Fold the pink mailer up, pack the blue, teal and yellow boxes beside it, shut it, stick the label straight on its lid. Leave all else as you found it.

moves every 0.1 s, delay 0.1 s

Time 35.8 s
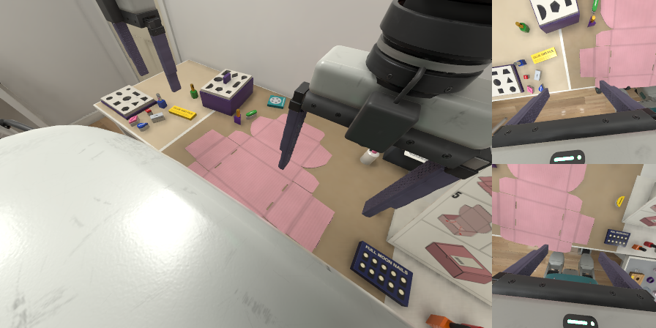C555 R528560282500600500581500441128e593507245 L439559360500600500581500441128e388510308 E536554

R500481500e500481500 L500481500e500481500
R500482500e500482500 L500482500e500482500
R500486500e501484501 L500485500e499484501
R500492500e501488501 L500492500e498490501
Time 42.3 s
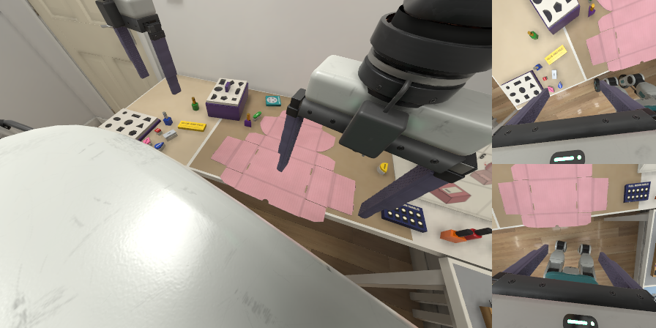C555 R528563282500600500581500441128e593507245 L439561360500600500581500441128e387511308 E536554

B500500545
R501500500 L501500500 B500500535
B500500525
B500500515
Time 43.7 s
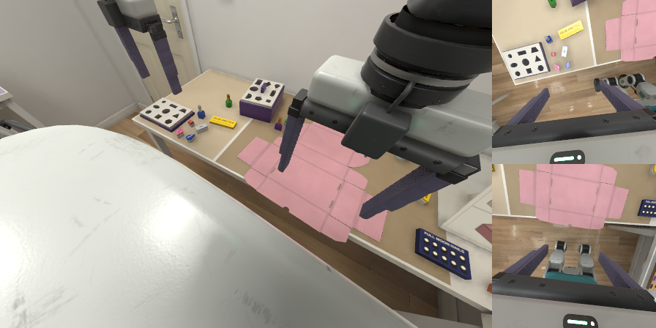C555 R528563282500600500581500441128e593507245 L439561360500600500581500441128e387511308 E536554

E429486
E401481
E387478
E391479
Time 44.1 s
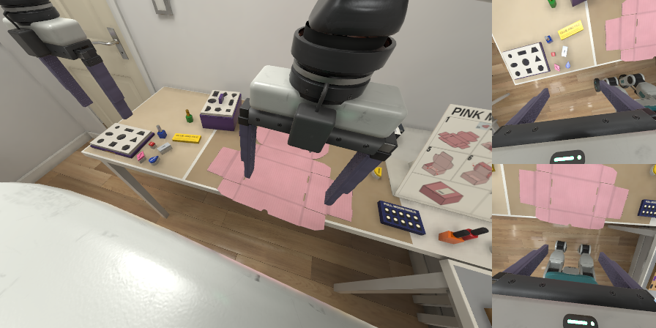C552 R512564288500600500595500469128e584508273 L403562336500600500595500468128e369512271 E518551

E413484
E447490
hold
hold
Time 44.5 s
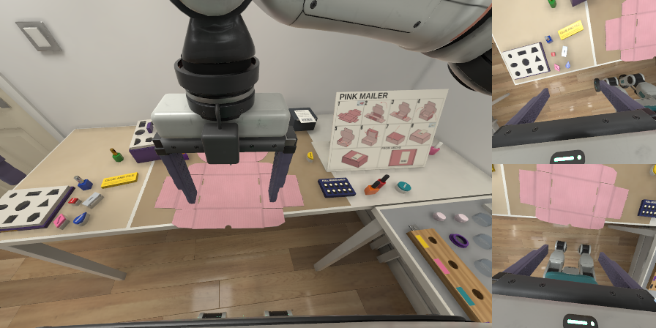C548 R490565289500600500600500504128e564509300 L372563294500600500600500504128e364513222 E497547

hold
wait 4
L499501500
L498505500500498499500
L496509501501496497500
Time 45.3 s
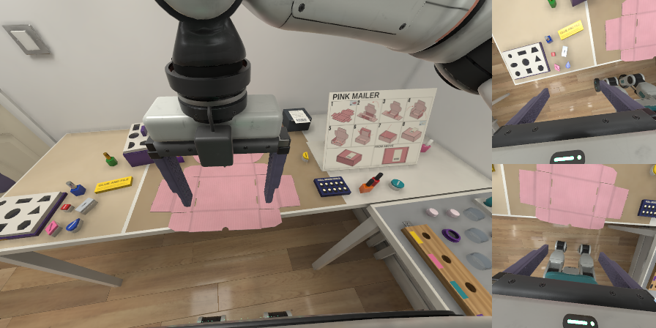C547 R490565289500600500600500505128e563509301 L371564293500600500600500505128e364513220 E497547

L495514501502494496500
L494519502501493495500e495520497
L496524504501493493500e495523500
L499529507501492493500e495528502
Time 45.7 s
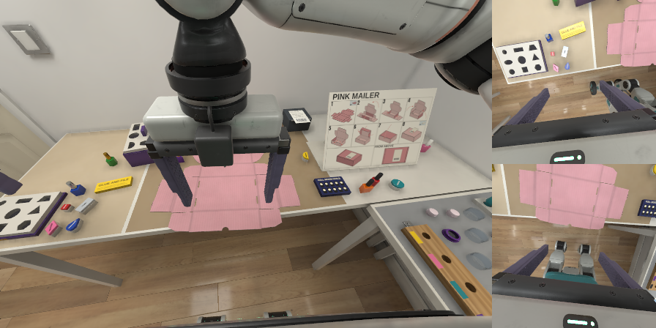C547 R490565289500600500600500505128e563509301 L369570294506600502599494513128e362520220 E497547

L503534512501492492500e495534506
L508537516500493492500e497536512
L515538520500494492500e499537517
L523538525499496493500e501535523
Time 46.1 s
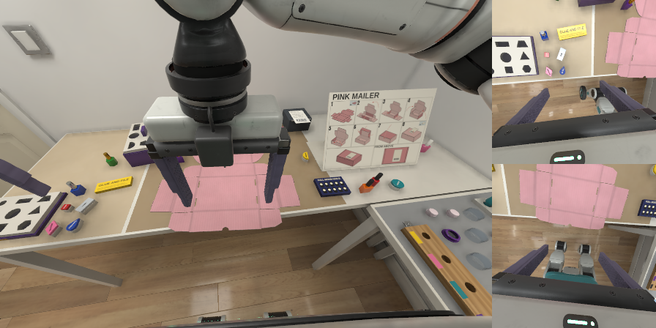C547 R490565289500600500600500505128e563509301 L370584299518598505595481525128e360535223 E497547

L530536530499498494500e505534531
L538533537499500496500e508529538
L544530538499502498500e511523540
L546522539500504500500e514516544
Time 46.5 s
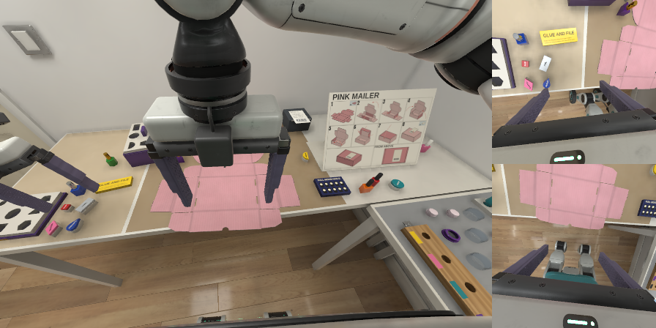C547 R490565289500600500600500505128e563509301 L383600311527596503592473528128e362550236 E497547

L548516539500505502500e518512546
L547509539501506505500e520504545
L545504537503506507500e521497543
L541499535504506509500e522490541
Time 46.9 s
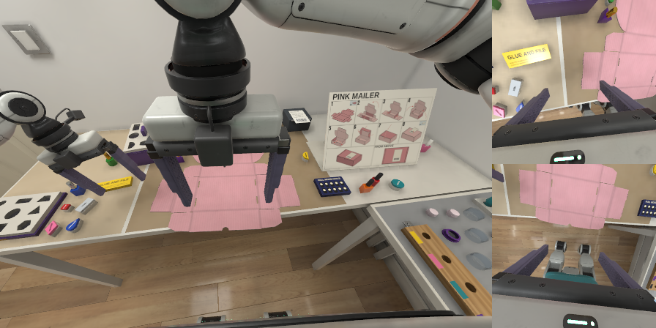C547 R490565289500600500600500505128e563509301 L404607328524597500595476521128e370555256 E497547

L537495532504506510500e524487539
L532491529505506511500e523484533
L526490526506505511500e522482529
L521489523506504510500e519483522
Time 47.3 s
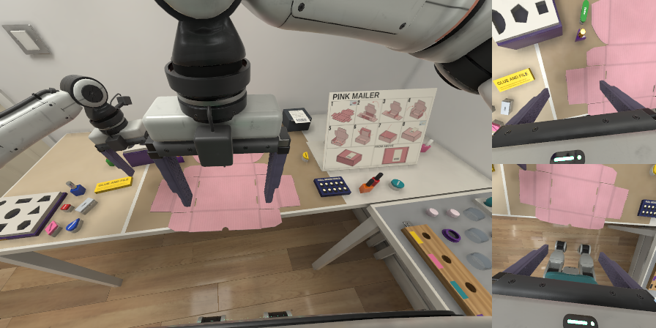C547 R490565289500600500600500505128e563509301 L422605344507600505599492510128e383547277 E497547

L516489519505504509500e517484518
L512489515505503507500e512485512
L508491511504502505500e510488510
L505494507502501504500
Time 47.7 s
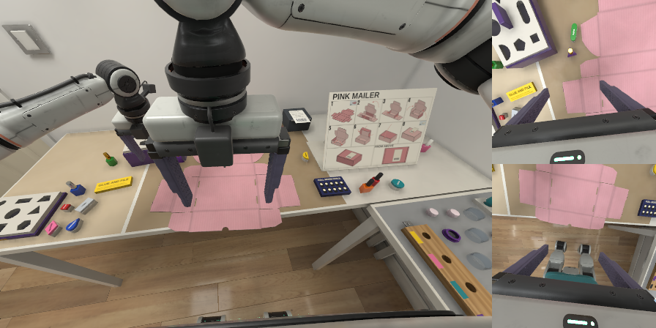C547 R490565289500600500600500505128e563509301 L428601351496599511600504506128e388542282 E497547

L502498503
hold
hold
R500500500500500500460 L500500500501500500460
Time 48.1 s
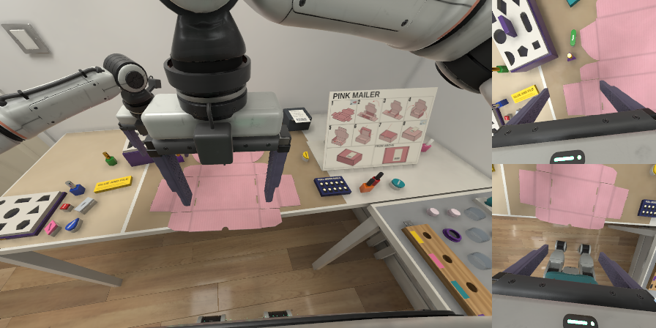C547 R490564289500600500600500505128e563509301 L429599353492599513600507505128e390540284 E497547

R500500500500500500460 L500500500501500500460
R500500500500500500460 L500500500500500500460
L500500500499500500460
R500500500500500500460 L500500500500500500460
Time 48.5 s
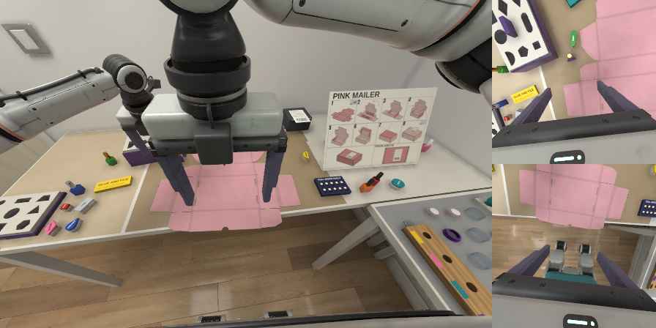C547 R490564289500600500600500505098e563509301 L429599353492599514600507505094e390540284 E497547

R500500500500500500460 L500500500500500500460
R500500500500500500460 L500500500500500500460
R500500500500500500460 L501500500500500500460
R500500500500500500460
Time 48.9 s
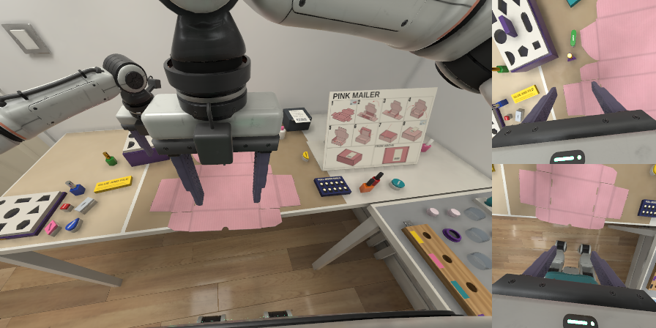C547 R490564289500600500600500505075e563509301 L429599353492599513600507505088e390540284 E497547

R500500500500500500460 L500500500500500500460
R500500500500500500464 L500500500500500500460
L500500500500500500460
L500500500500500500462
